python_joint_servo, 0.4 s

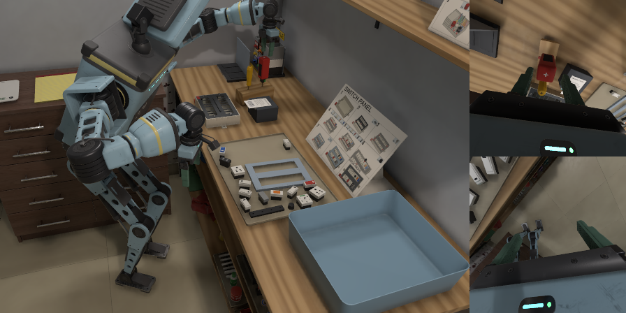R joints 128 72 -89 124 -81 97 -127, 401 -335 193, 0 0 -100, 0 -100 0, 110. L joints 140 68 -100 65 92 -104 36, 502 600 258, 0 1 -100, 65 -76 -1, 56. Torso joints 403. Base. Camera 734 -1342 1027, -15 79 -59, 98 21 4
right.servo_j([2.226, 1.256, -1.557, 2.166, -1.412, 1.695, -2.220])
right.gripper.move(0.110)
left.servo_j([2.446, 1.185, -1.744, 1.128, 1.610, -1.816, 0.636])
left.gripper.move(0.056)
torso.move(0.403)
base.move(0.000, 0.000, 0.000)

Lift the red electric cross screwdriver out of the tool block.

left.servo_j([2.433, 1.228, -1.740, 1.211, 1.612, -1.804, 0.702])
